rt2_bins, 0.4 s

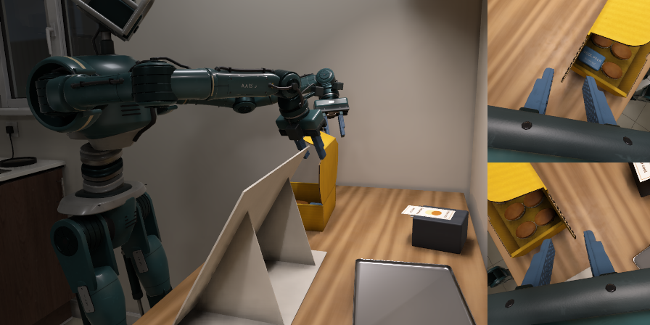R 607 18 232, 23 47 -85, 93 -37 5, 38. L 613 377 233, 22 -49 -85, -94 -33 -5, 38. Base. Camera 806 -1056 431, -33 92 -20, 94 33 -4

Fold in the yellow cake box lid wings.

0 131 132 122 128 131 130 166 130 125 122 128 131 129 167 128 128 128
